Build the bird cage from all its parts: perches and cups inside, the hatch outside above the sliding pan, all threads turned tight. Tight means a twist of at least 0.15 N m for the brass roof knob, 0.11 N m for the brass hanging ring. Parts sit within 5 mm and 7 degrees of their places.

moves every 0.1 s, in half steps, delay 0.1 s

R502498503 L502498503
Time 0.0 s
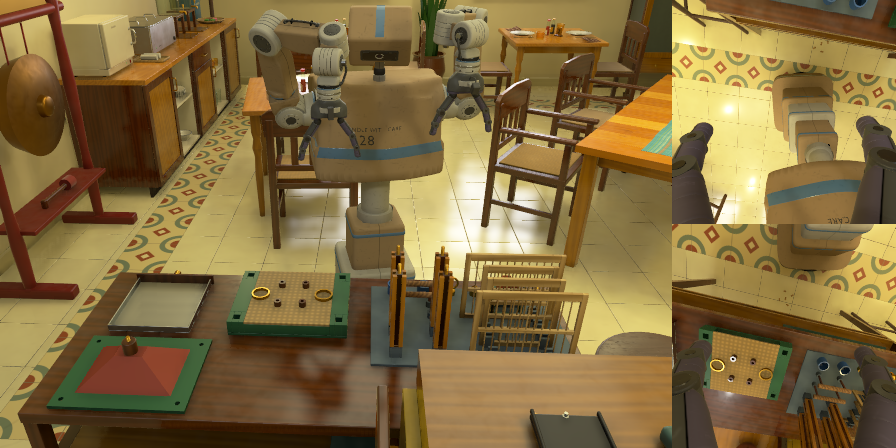C528 R495632601501600500599499514126t500426646i500574647e456562644 L580617606500600500401500486126t500575646i500426647e591561666

R500494504 L502496503
R499488503e501496490 L500488504e502490499
R499478503e499490484 L500478504e503478501
R502468503e500480481 L499468503e501470497
R502458503e502472485 L500458504e497464495
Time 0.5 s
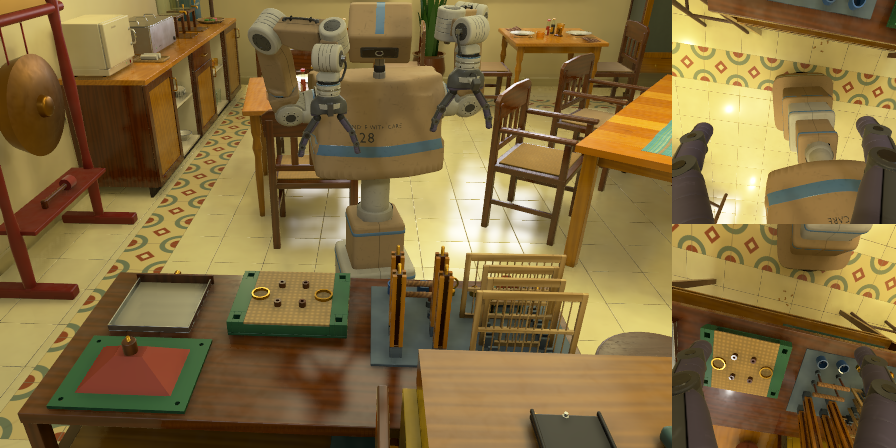C528 R495629601501600500599499514126t500426646i500574647e456561643 L580614606500600500401500486126t500575646i500426647e592559667

R501452502e505466490 L500452504e495462496
R499444503e510462494 L500446504e498458501
R500446504e510460496 L499448503e500458500
R502450503e508458497 L501450502500500500500e502458499
R502454503e506456498 L501452502e501458497
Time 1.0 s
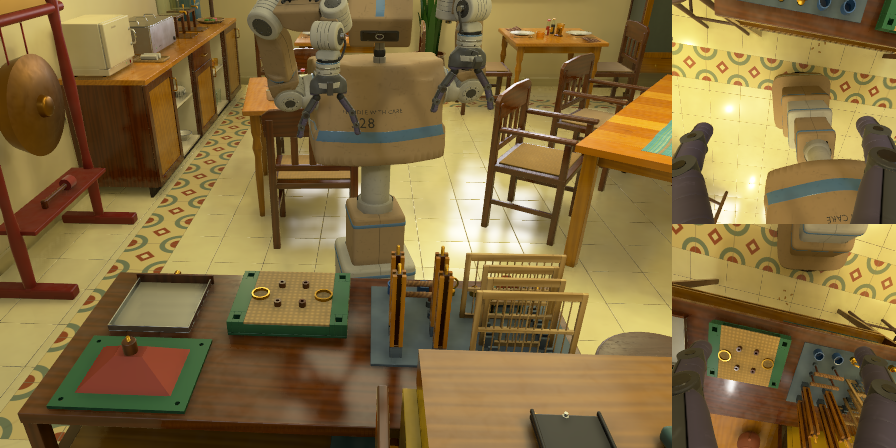C528 R495615601501600500599499514126t500426646i500574647e456551641 L580601607500600500401500486126t500575646i500426647e591547668

R502456503e503458498 L502454503e500458496
R499452503e506458498 L500452504e499458498
R499452503e506458498 L500450504500500500500e499458498
R502452503e504458500 L502450503e499458498
R502454503e503458498 L502452503e500458496
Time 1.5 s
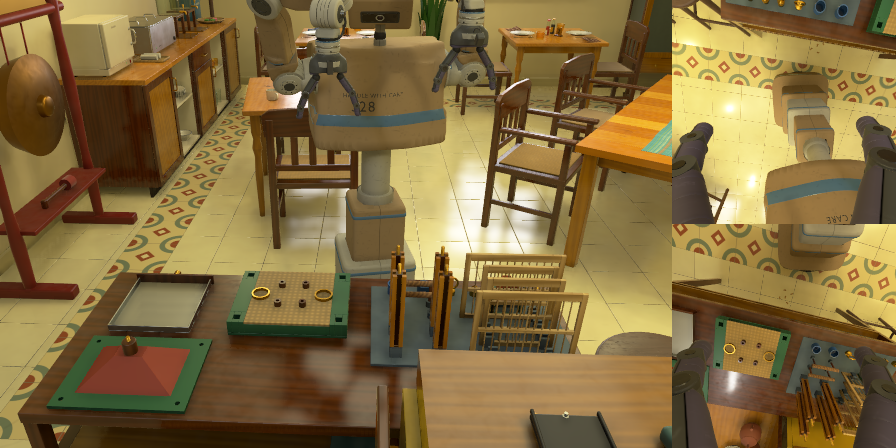C528 R495603601501600500599499514126t500426646i500574647e457538641 L580588607499600499401499486126t500575646i500426647e591534668

R502454503e503458498 L502454503e498458497
R500454504e503458498 L500452504e498458497
R499454503e503458498 L499452503e498458497
R499452503e503456498 L499452503e498458497
R500452504e506456498 L502452503e498458497
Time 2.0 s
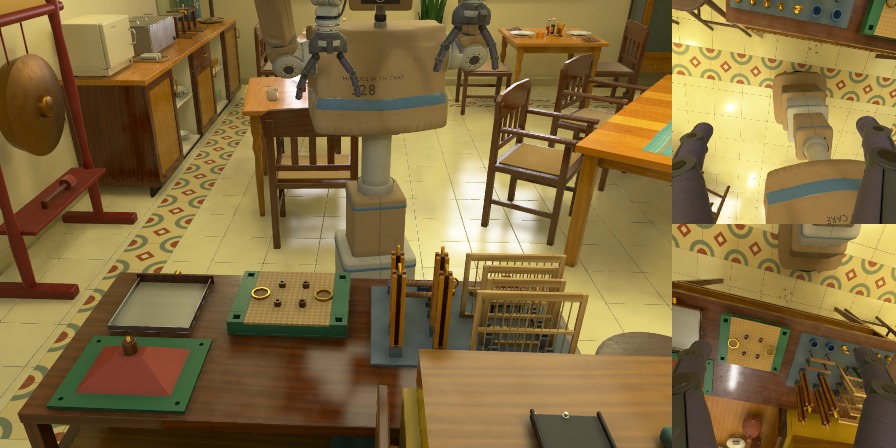C528 R495591601501600500599499514126t500426646i500574647e457526641 L580576607499600499401499486126t500575646i500426647e591522668

R502452503e506456498 L502450503e499458498
R502454503e505458497 L502452503e498458497
R502454503e503458498 L502454503e498458497
R500458504e501460494 L502458503e498460494
R500466504e497464492 L500466504e503462493
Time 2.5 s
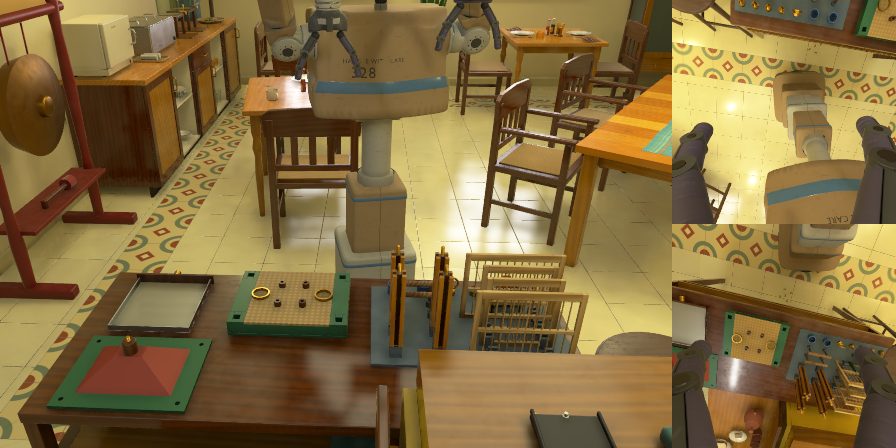C528 R495578601501600500599499514126t500426646i500574647e457514641 L580563607500600499401499486126t500575646i500426647e591509668

R500476504e498476494 L500476504e503474493
R500486504e502488496 L500486504e500490496
L502494503
hold
hold
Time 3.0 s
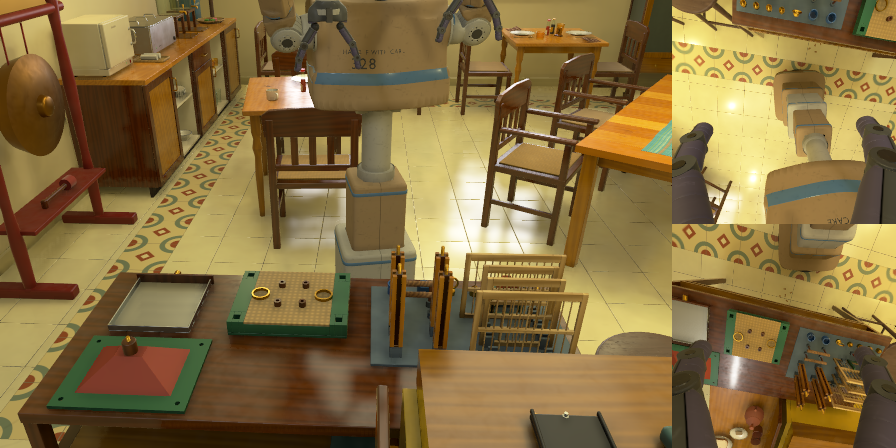C528 R495574601501600500599499514126t500426646i500574647e456508640 L580559607500600500401500486126t500575646i500426647e592503668

hold
B501498497
B505493489
R498498501 B511485477
B517477465
B521469454
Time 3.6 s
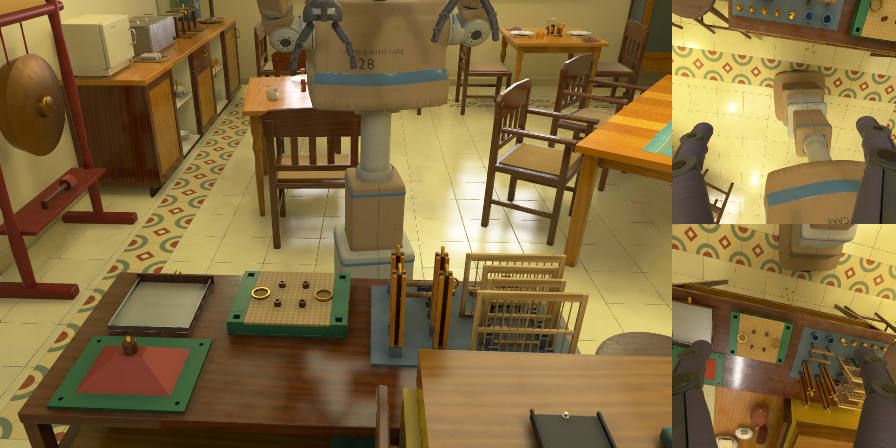C528 R490574600500600500599500510126t500426646i500574647e451508640 L575559603499600499401499490126t500575646i500426647e588503663

B526462443
B529457436
B531452430
B532449426
B534447423
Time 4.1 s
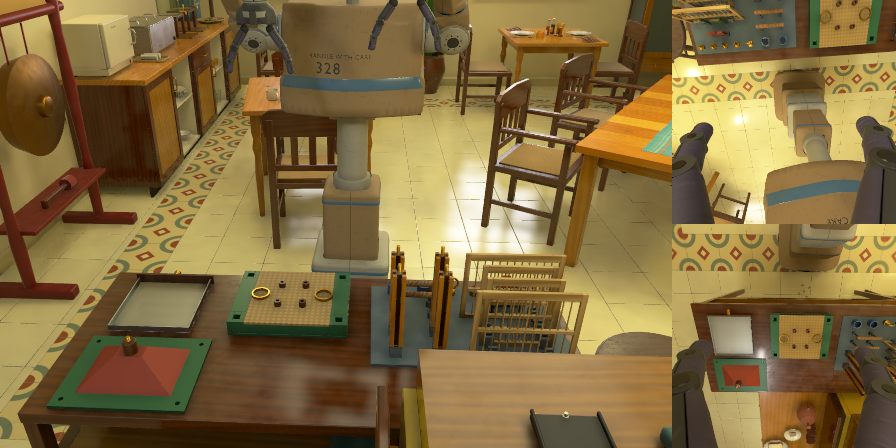C528 R449574595501600500599499489126t500426646i500574647e421508643 L533559579500600500401500511126t500575646i500426647e560503636

B534448423
B534448423
B532451427
B529455435
L509498506498500501500 B526459441
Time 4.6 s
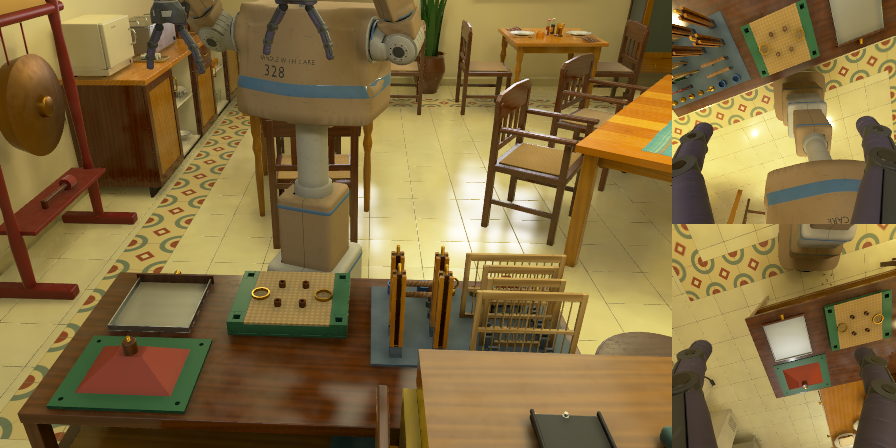C528 R397575602501600500592499461126t500426646i500574647e384508657 L473559564500600500408500539126t500575646i500426647e516503611

B522468451
B518475461
B512482473
B506490486
hold
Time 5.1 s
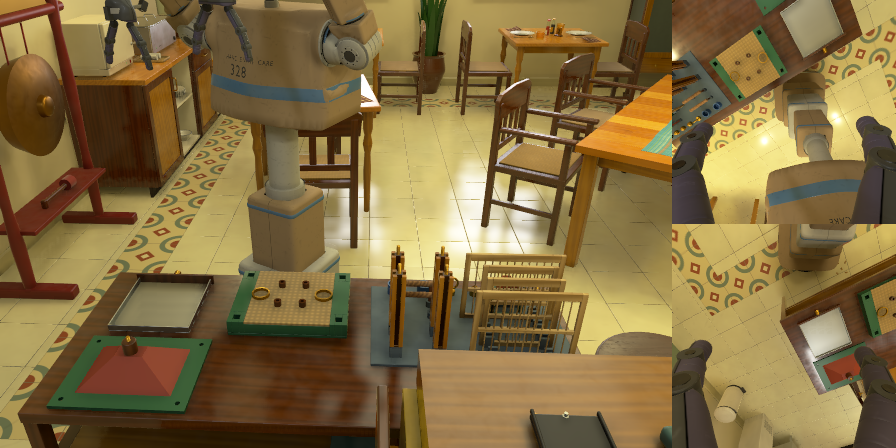C528 R368574615501600500584499446126t500426646i500574647e365508670 L437559564500600499416500554126t500575646i500426647e487502602

L507498503
hold
hold
hold
hold
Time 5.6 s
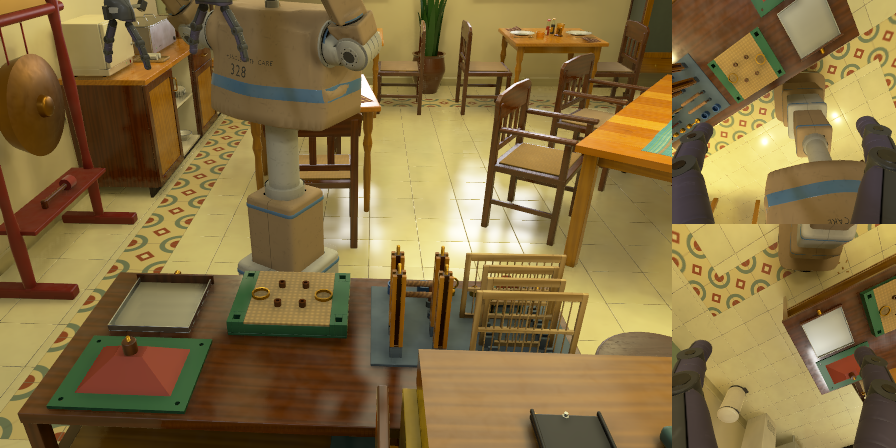C528 R368574615501600500584499446126t500426646i500574647e363508671 L436559564499600499416500555126t500575646i500426647e485503602

hold
hold
R507496503
hold
R499510506 L511512498500498500500t500488500i500512500
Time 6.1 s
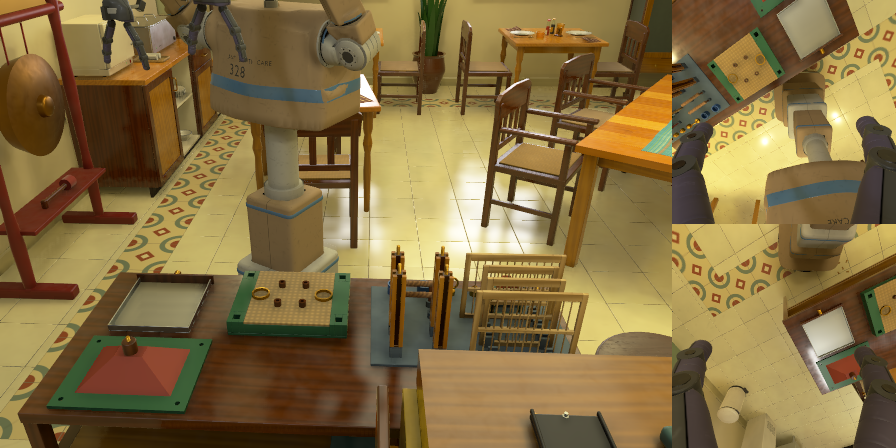C528 R367574615501600500584499446126t500426646i500574647e363508671 L436559564499600499416500555126t500575646i500426647e485503602

R490530511e478510509 L522534493500496500500
R482552516e468512517 L537558488500492500500t500489500i500511500
R477570524e459518521 L550578485500488500500t500493499i500510499e562516411
R477580527 L557588481500486500500t500494500i500511500
R473586529 L560592479500486500500t500495500i500511500
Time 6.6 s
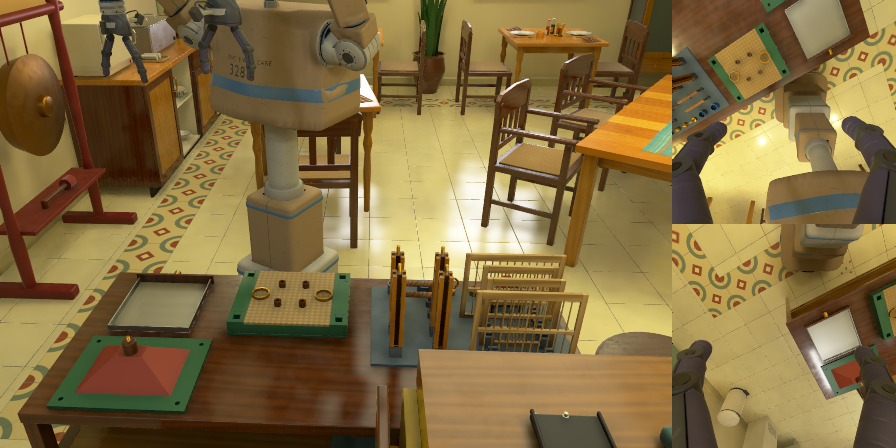C528 R363585618501600500584500446126t500426646i500574647e357511674 L442571562500600500413500550103t500560646i500441647e495504590

R472584527 L557590481500488500500t500494500i500512500
R471584530 L555590482500488500500t500493500i500512500
R470586531 L558592483500486500500t500492500i500512500
R471586530 L558592483500486500500t500492500i500512500
R471584530 L557592481500488500500t500492500i500505500e540560444
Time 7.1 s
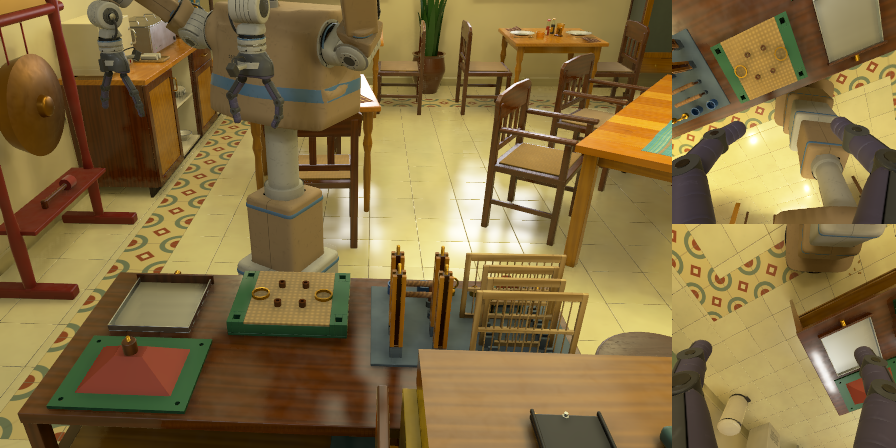C528 R355609625501600500584499445126t500426646i500574647e342523677 L457597556500600500408500538074t500550646i500459647e511514571

R474578526e464556499 L557590481500488500500t500492500i500505500e538566448
R478566521e467556500 L558592480498486501500t500492500i500504500e537572451
R483548518501500502500 L557592481498486501500t500500499i500502500e536570459
R491528513 L559590484500486500500t500492499i500515497e538572467
L565588487500486500500t500495500i500501500e544576472
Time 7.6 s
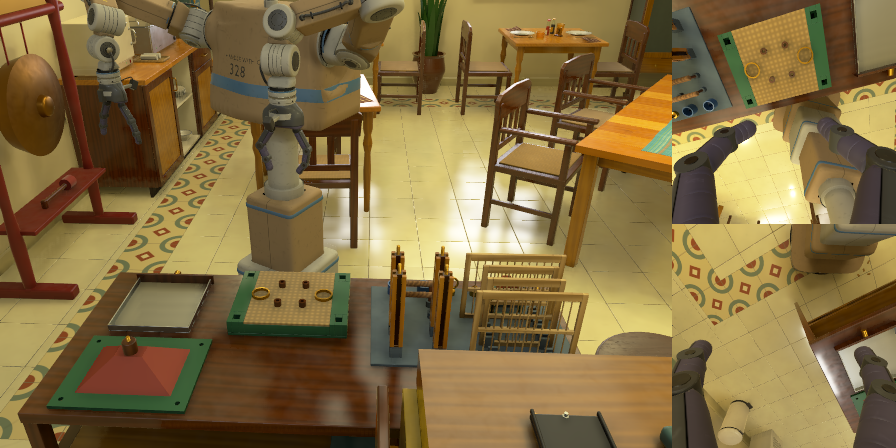C528 R348629631501600500584500445126t500426646i500574647e333536678 L472622550499600500404499526055t500539646i500467647e523532558

L573584492499486498500e552572481
R501496502 L577578499497486499500t500498500e560572491
L581572506498486501500
L586566512500486500500t500499500e574564513
L591560521500486500500e580562525
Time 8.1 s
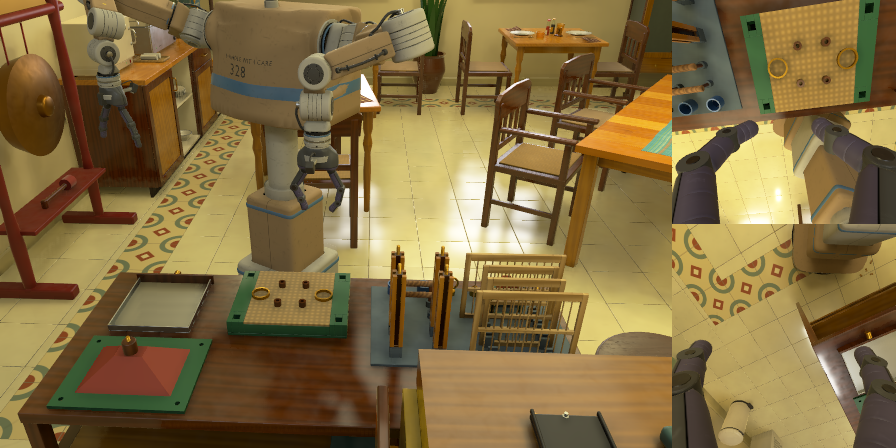C528 R348630632500600501584500445126t500426646i500574647e333537679 L491645548499600500401499513048t500533646i500469647e539551554

L594554526499486498500e584562537
L595546528499488498500
L595544530500488500500
L592548530500486500500
L590558526499484498500
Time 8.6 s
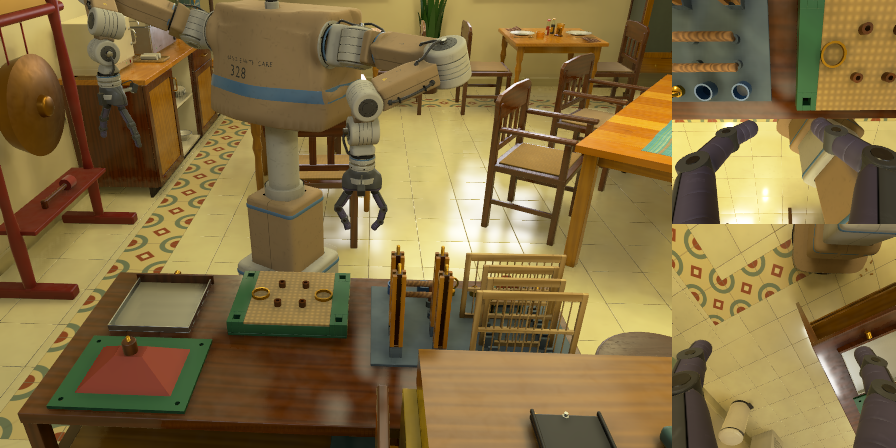C528 R348630632500600501584500445126t500426646i500574647e333537679 L516660554499600500400499501048t500533646i500468647e562566566

L578570519499484498500
L560582509500486500500
L542592499498486501500
Re500500496 L524594492497486499500e467524466
L508586490497488499500e460536463
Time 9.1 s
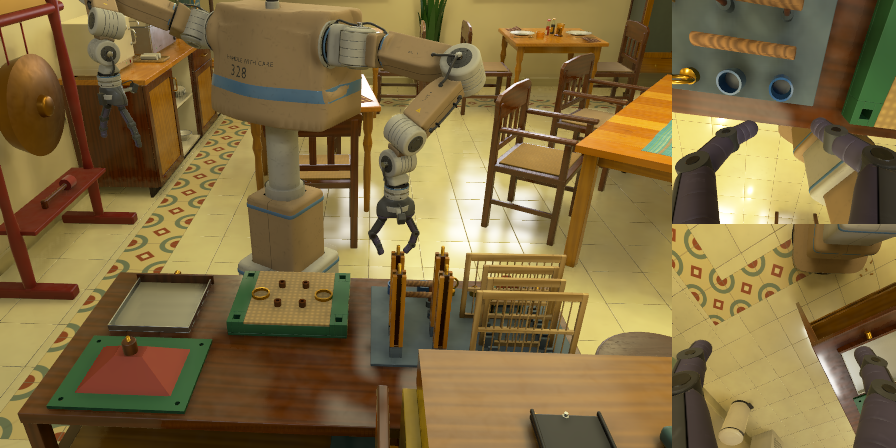C528 R348630632500600501584500445126t500426646i500574647e333537678 L535681558500600501401500487048t500533646i500468647e570573574

L500574496498490501500
L496544498498494501500
L498512501
hold
hold
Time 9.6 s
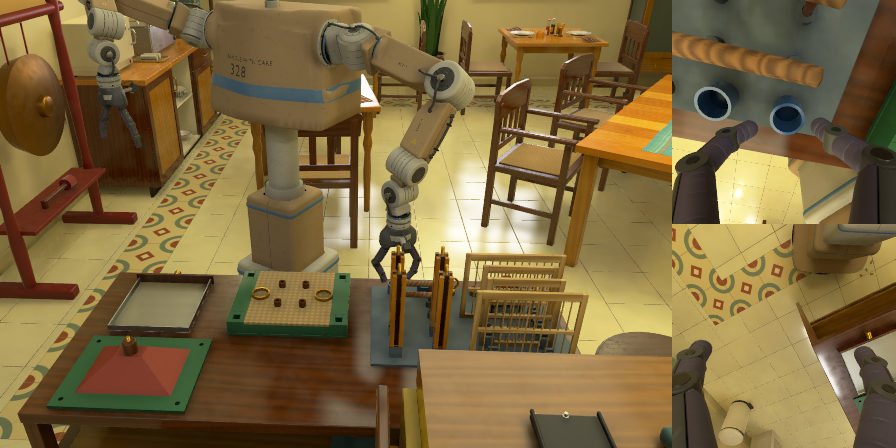C528 R348630632500600501584500445126t500426646i500574647e333537678 L537697555500600500402500480048t500533646i500468647e563579568

hold
hold
hold
R499496506 L498494504
hold
hold
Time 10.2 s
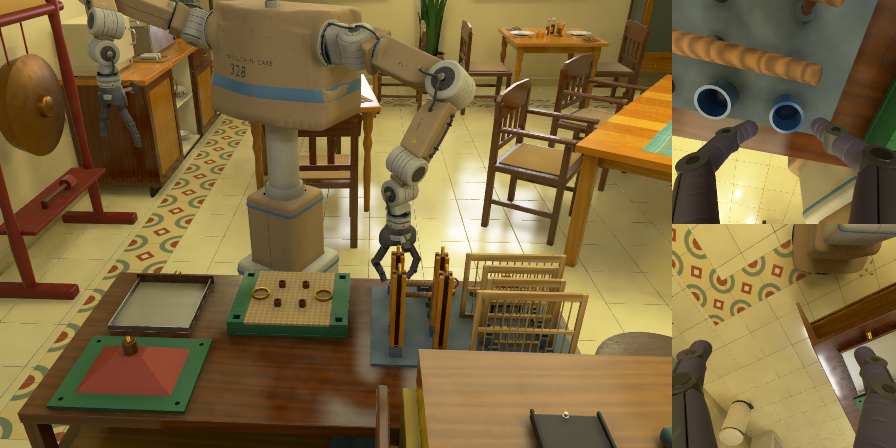C528 R348630632500600501584500445126t500426646i500574647e333537678 L536697556500600500402500480048t500533646i500468647e563579568

hold
hold
L496512500501500502500
L494526499
L497528502
L498524504
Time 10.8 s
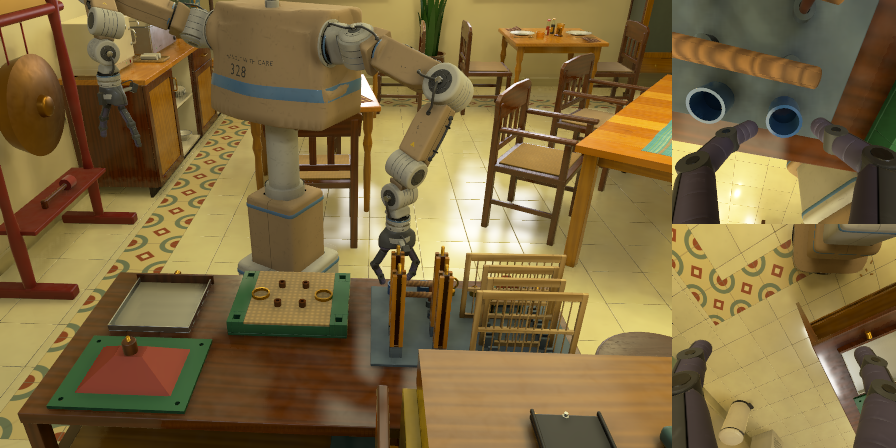C528 R348630632500600501584500445126t500426646i500574647e333537679 L536700555499600500402500480048t500533646i500468647e561581567

R500498504 L498512504
L499502503
hold
Lt500495500i500505500
hold
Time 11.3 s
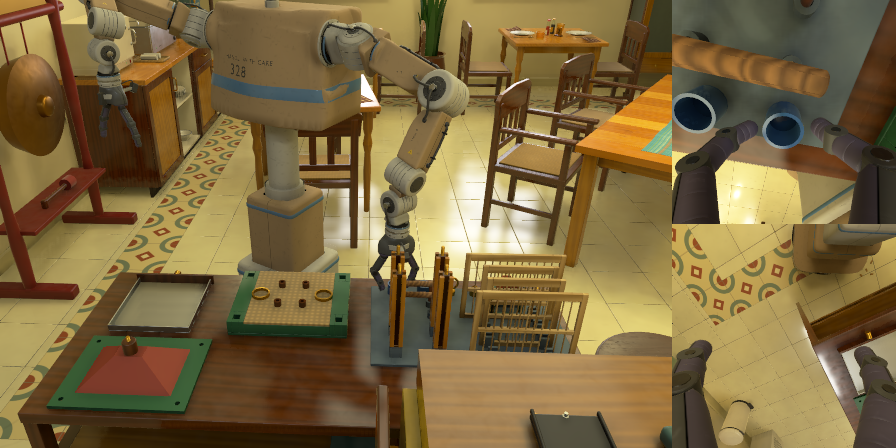C528 R348630632500600501584500445126t500426646i500574647e333537679 L536703555499600500402499480047t500532646i500468647e559583566

Lt500495500i500505500
Lt500495500i500505500
Lt500496500i500505500
Lt500496500i500505500
Lt500499500i500503499
Lt500495498i500509497
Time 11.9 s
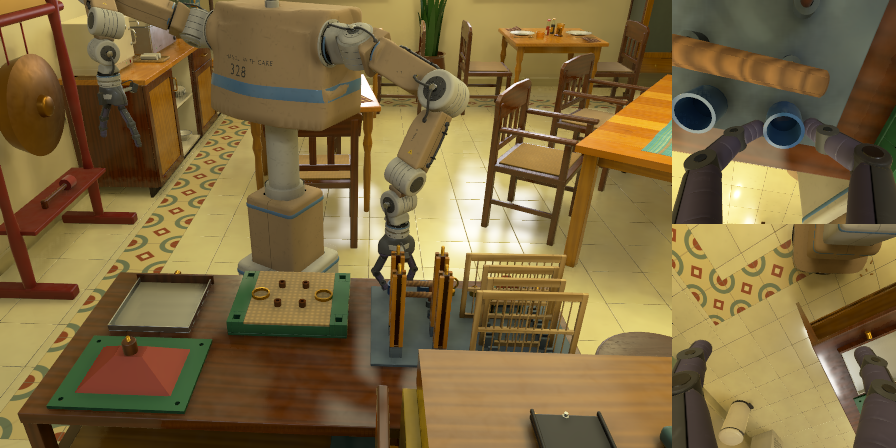C528 R348630632500600501584500445126t500426646i500574647e333537679 L536703555499600500402499480033t500525646i500475647e560583566

Lt500491497i500515495
Lt500489497i500516495
Lt500489497
hold
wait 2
L499472503
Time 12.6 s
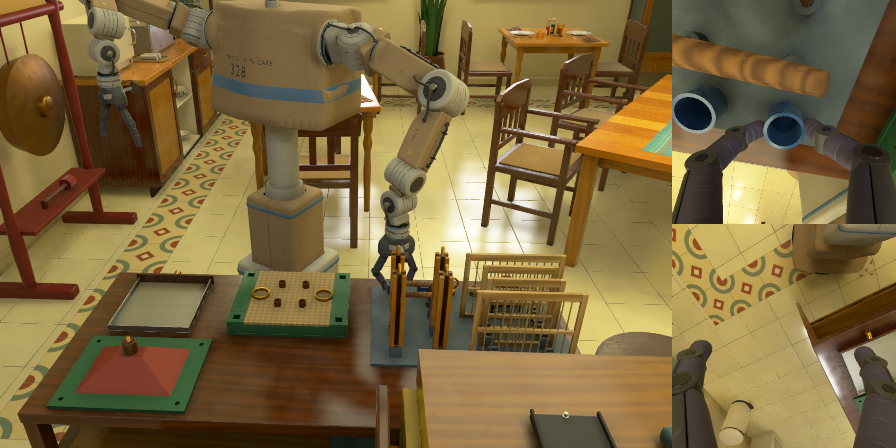C528 R348630632500600501584500445126t500426646i500574647e333537679 L536703555499600500402499480030t500524646i500477646e559583566

L498444501
L493420500500496500500
L482414502502492499500
L452436499500482500500
L421464495500472500500
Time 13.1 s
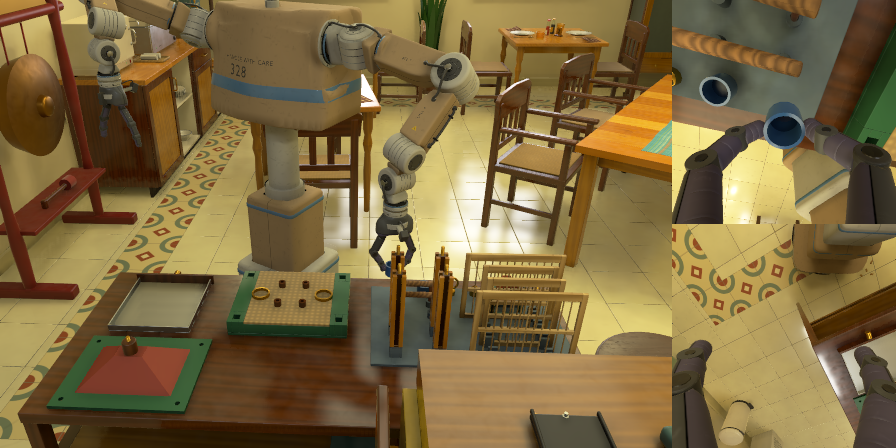C528 R348630632500600501584500445126t500426646i500574647e333537679 L533687555499600500403499475030t500524646i500477646e566576570

L405484491502466499500
L402494491502464499500
L404498494500464500500e418516448
L408496496500464500500
L407494495500464500500
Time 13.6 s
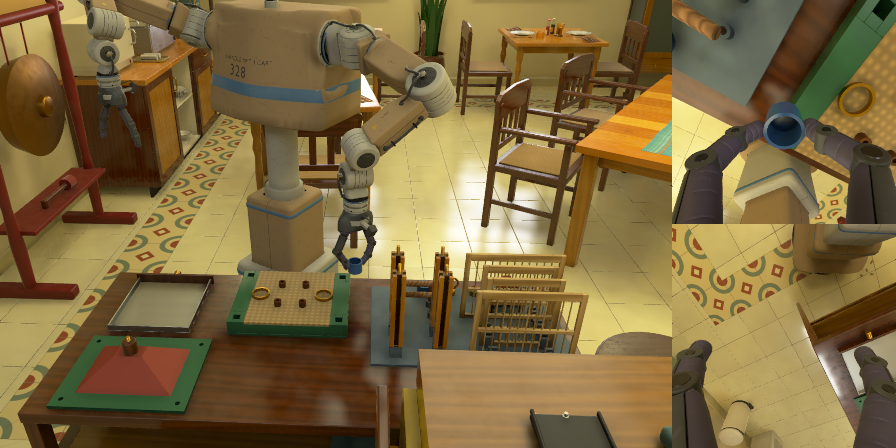C528 R348630632500600501584500445126t500426646i500574647e333537679 L507685552499600500416500446030t500524646i500477646e551579559

L407496495500464500500
L407498495500466500500
L407498495500466500500
L404498494500464500500
L408498492498464501500
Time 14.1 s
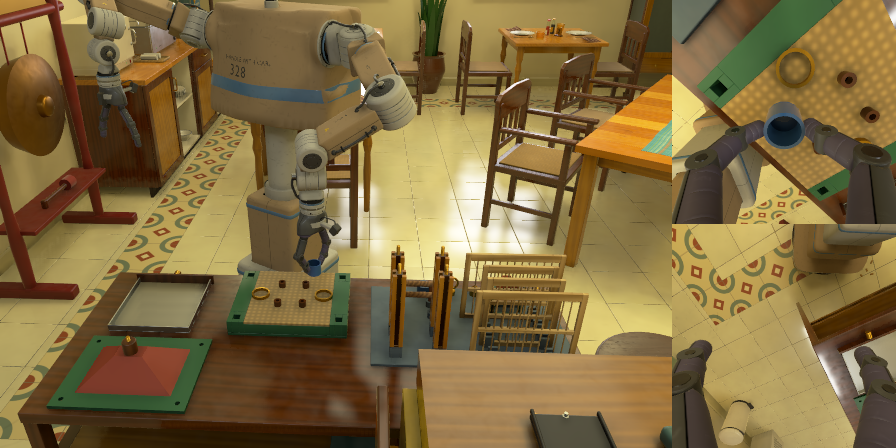C528 R348630632500600501584500445126t500426646i500574647e333537679 L482685550500600501438500422030t500524646i500477646e529583551

L409500491498464501500
L412506487500464500500
L417516481499466498500
L428522479498470501500
L446520482498476501500
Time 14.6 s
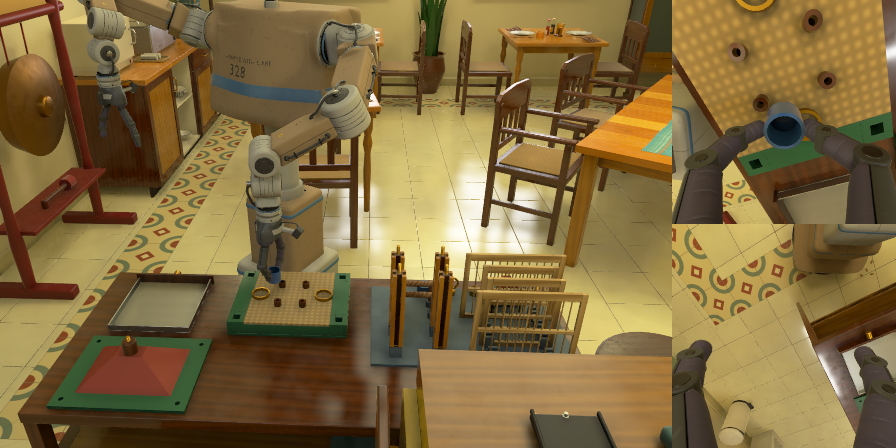C528 R347630632500600501584500445126t500426646i500574647e333537679 L458688546500600501466501406030t500524646i500477646e505588551

L463514486498482501500
L483506492
L496500498498498501500
hold
hold
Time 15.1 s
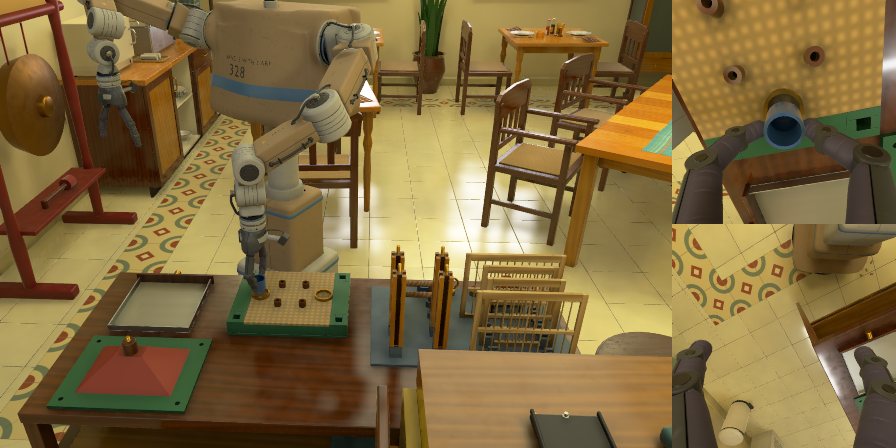C528 R347630632500600501584500445126t500426646i500574647e333537679 L450691543500600500477500403030t500524646i500477646e495592555

hold
hold
L506498501
L508498502
hold
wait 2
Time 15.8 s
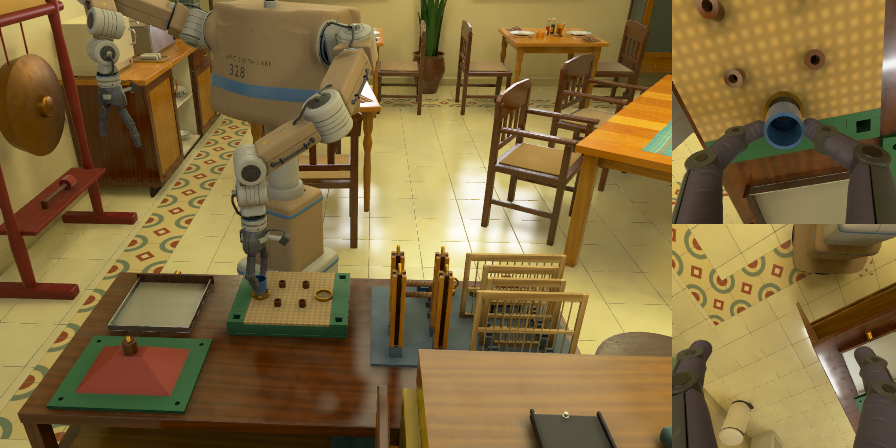C528 R347630632500600501584500445126t500426646i500574647e333537679 L451691543500600500477500403030t500524646i500477646e495592554

L503498501
L504502502
L504506502
L506508501
L504508502
L502508503
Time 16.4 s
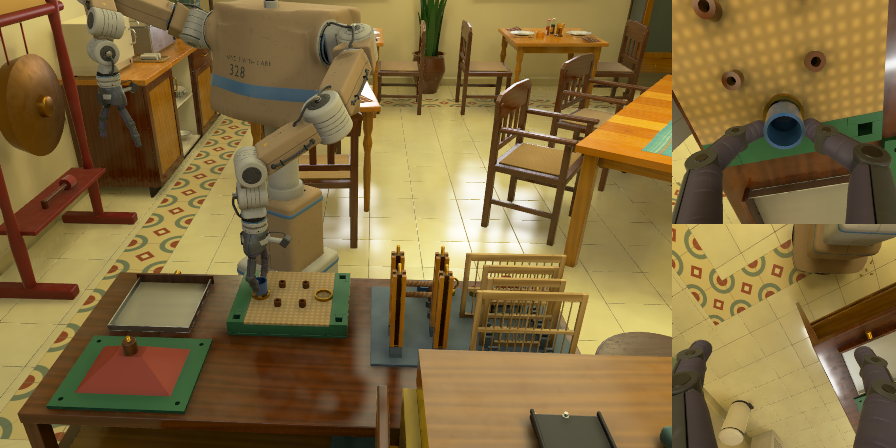C528 R347630632500600501584500445126t500426646i500574647e333537679 L452692542500600500477500403030t500524646i500477646e495593555

L501508502
L503508501
L504506502
hold
hold
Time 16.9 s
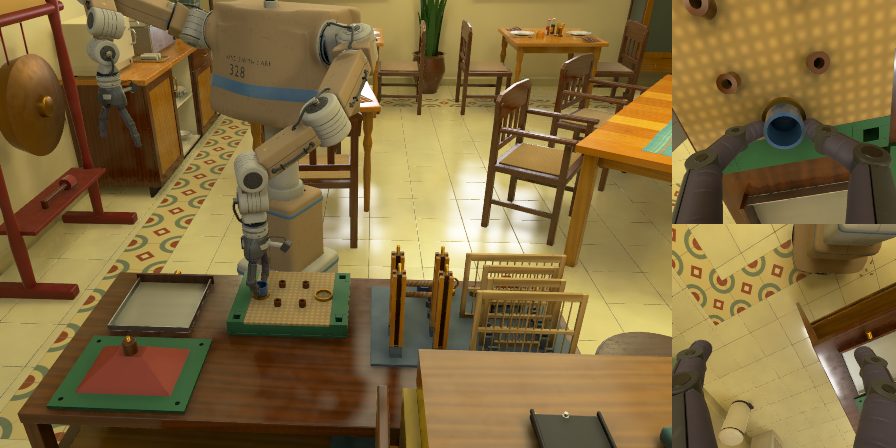C528 R347630632500600501584500445126t500426646i500574647e333537679 L452695543500600500477500403030t500524646i500477646e494594556

L503498501t500491497i500512496
Lt500497499i500505499
Lt500501500i500499500
Lt500503500i500497500
Lt500505500i500496500
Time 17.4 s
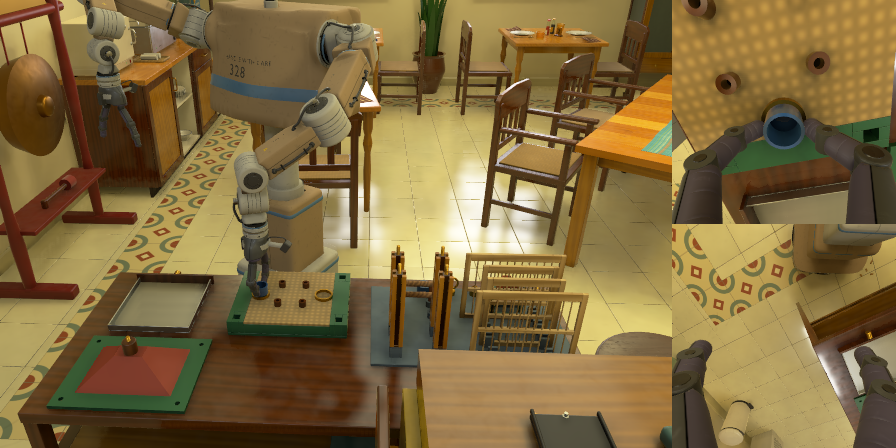C528 R347630632500600501584500445126t500426646i500574647e333537679 L452695542500600500477500403033t500525646i500475646e494594556

Lt500507500i500494500
Lt500505500
Lt500502500
hold
hold
L504472502500498500500
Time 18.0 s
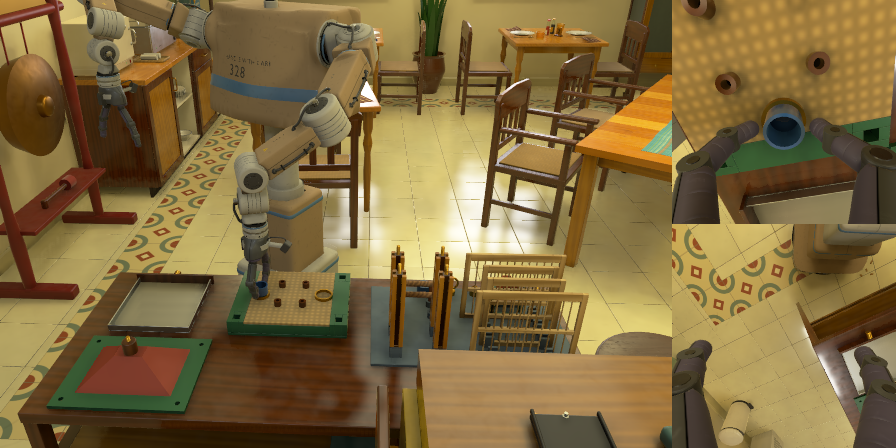C528 R347630632500600501584500445126t500426646i500574647e333537679 L452696542500600500477500403046t500532646i500469646e494594556

L511446503500496500500
L539444506500488500500
L573454511500480500500
L595472511500474500500e589482484
L605488512502470499500e593488494
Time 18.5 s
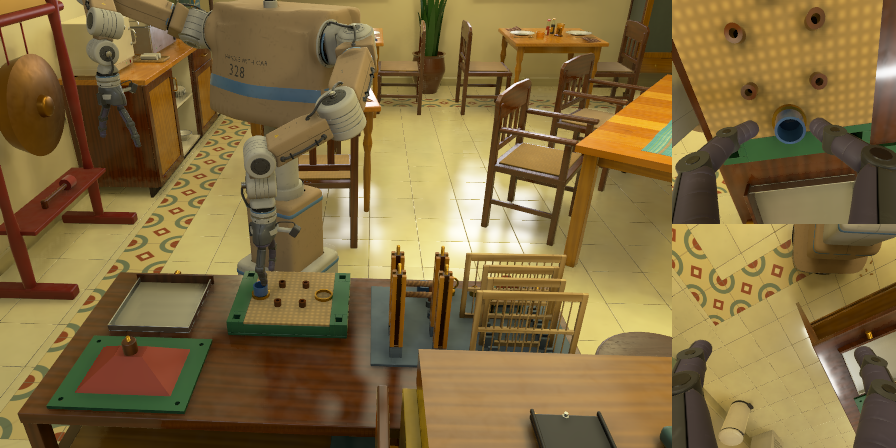C528 R347630632501600501584500445126t500426646i500574647e333537679 L459685544500600499485499401046t500532646i500469646e506589551

L607496513502468499500e595492501
L606498514502468499500
L603498513500468500500
L603496513500470500500
L603496513502470499500
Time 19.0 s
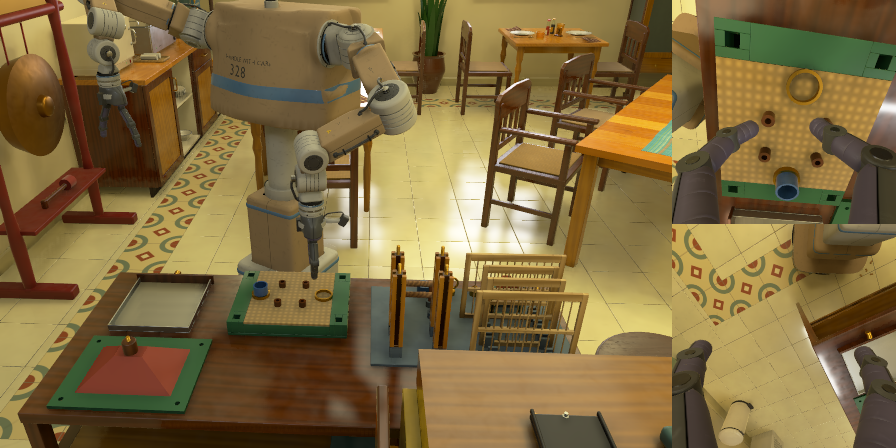C528 R348630632500600501584500445126t500426646i500574647e333537679 L487684547500600499515499401046t500532646i500469646e533586553

L605496512502468499500
L600496513500470500500
L604496515500470500500
L603496513500470500500
L603496513500468500500
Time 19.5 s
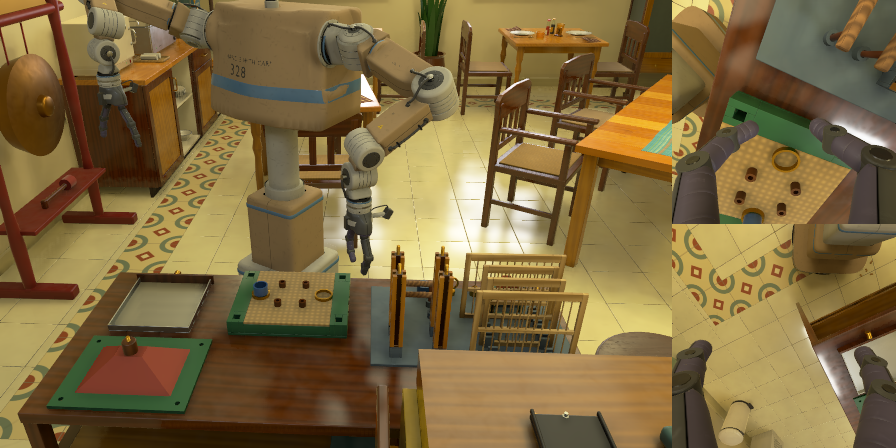C528 R348630632500600501584500445126t500426646i500574647e333537679 L515684550500600500542500409046t500532646i500469646e556581563

L600496513500468500500
L600496513500470500500
L600500513500470500500
L598508514500466500500
L574530513500468500500
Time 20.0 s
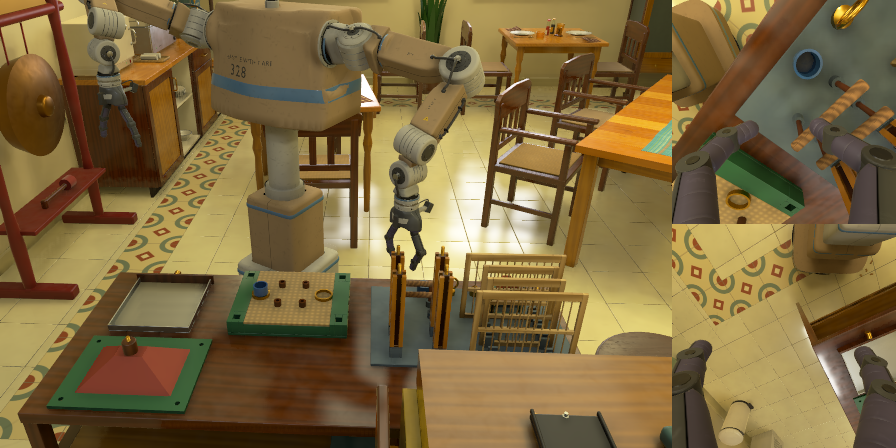C528 R348630632500600501584500445126t500426646i500574647e333537679 L543684553500600500567500426046t500532646i500469646e572573576

L550548509500468500500
L524550504499476498500
L507544503499484498500
L500522504499492498500
L499504503
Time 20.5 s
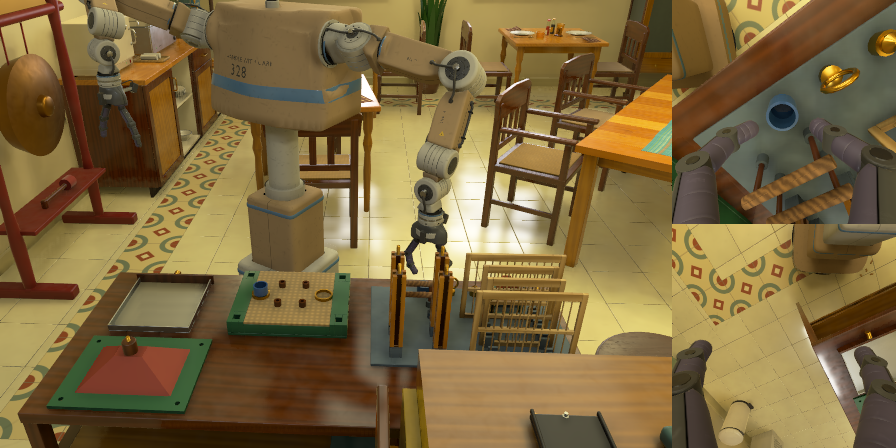C528 R348630632500600501584500445126t500426646i500574647e333537679 L555695554500600500583500444046t500532646i500469646e571576576

L499498503498500501500
hold
L500496504
hold
L499500503
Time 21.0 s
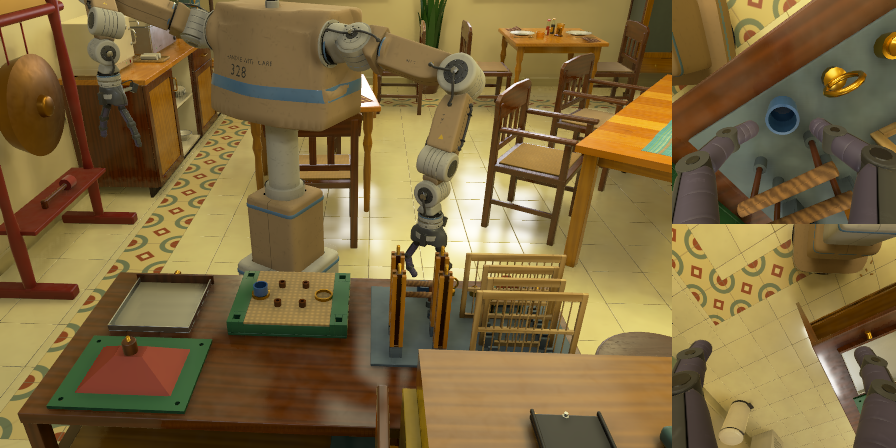C528 R348630632500600501584500445126t500426646i500574647e333537679 L555696554500600500584500445046t500532646i500469646e571577576

L498512501
L498524501
L500528500
L499524503
L498512504
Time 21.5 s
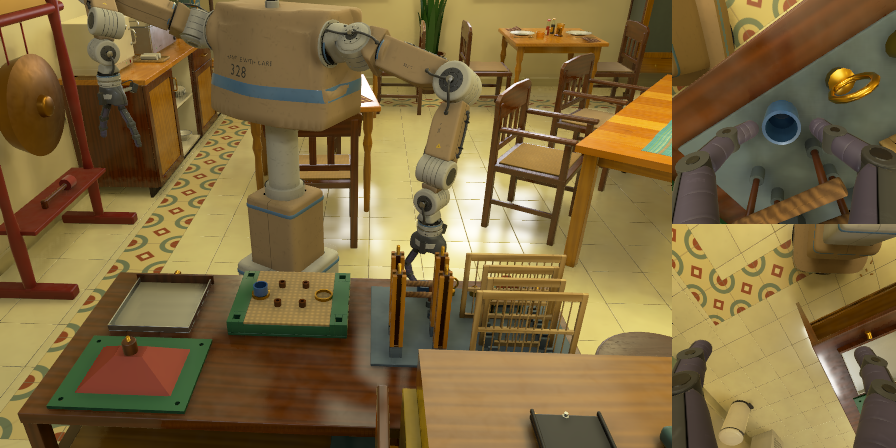C528 R348630632500600501584500445126t500426646i500574647e333537679 L555702554500600500584500445046t500532646i500469646e568580574

L499502503
hold
Lt500496500i500505500
hold
Lt500496500i500505500
Lt500496500i500505500
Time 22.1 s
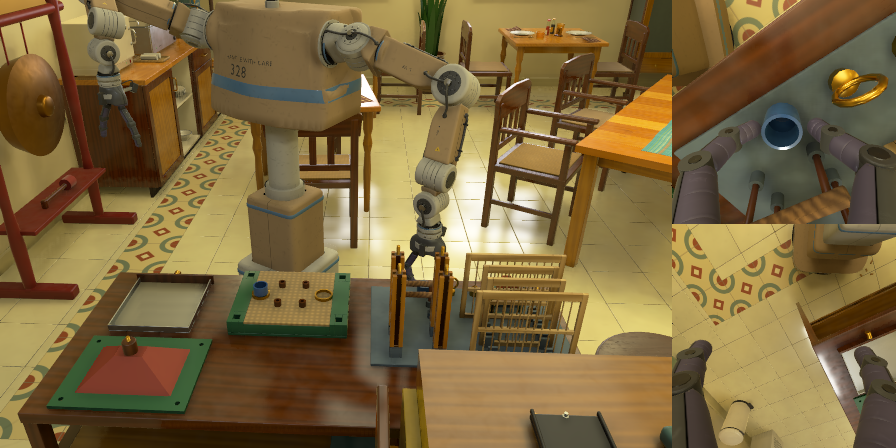C528 R348630632500600501584500445126t500426646i500574647e333537679 L555703554500600500584500445040t500529646i500472646e567582573

Lt500496500i500505500
Lt500496500i500505500
Lt500499500i500503499
Lt500495498i500509497
Lt500491497i500515495
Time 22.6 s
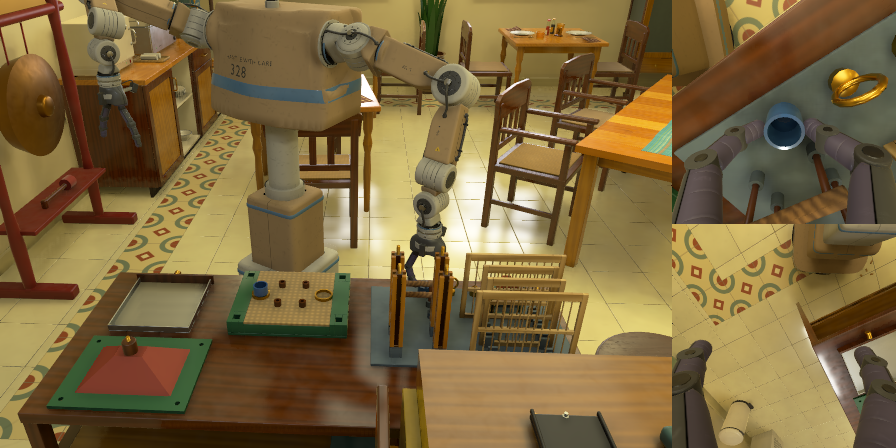C528 R348630632500600501584500445126t500426646i500574647e333537679 L555703554500600500584500445032t500525646i500476647e567582573

Lt500489497i500515495
Lt500489497i500516495
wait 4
L498496504
hold
L498496504
hold
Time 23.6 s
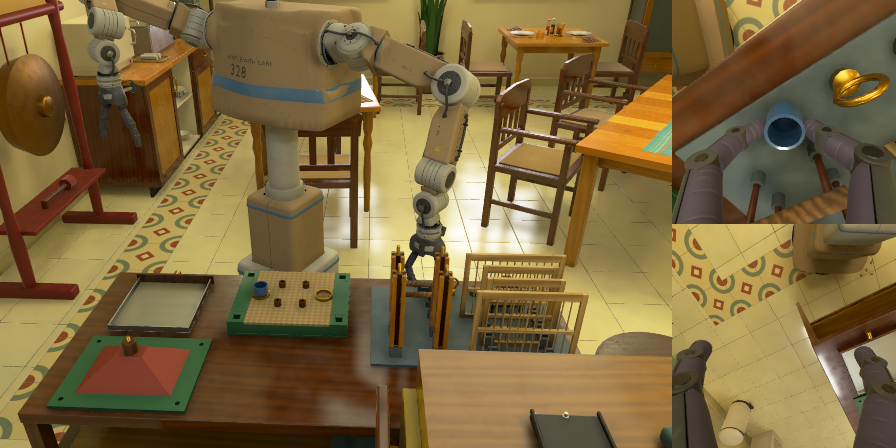C528 R348630632500600501584500445126t500426646i500574647e333537679 L555703554500600500584500445030t500524646i500477646e567582573

hold
L499468503
L497438502
L488416500
L471412499
L439440493
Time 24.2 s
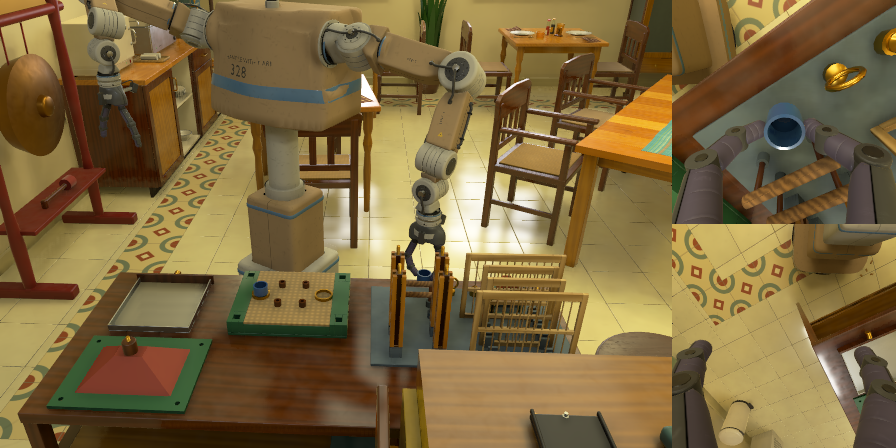C528 R348630632500600501584500445126t500426646i500574647e333537679 L553692554500600499584500445030t500524646i500477646e572574577

L407472488502498499500
L393490484
L391496484e443530444
L390498487500498500500e432530441
L392496485e427528444
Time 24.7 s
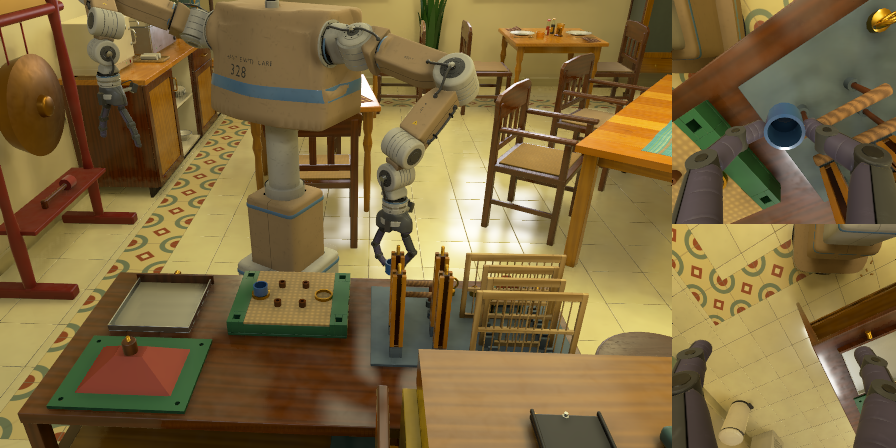C528 R348630632500600501584500445126t500426646i500574647e333537678 L530685550500600500584500446030t500524646i500477646e565577570

L392500485e419530447
L392504483
L397514479500498500500
L409520475
L430522478
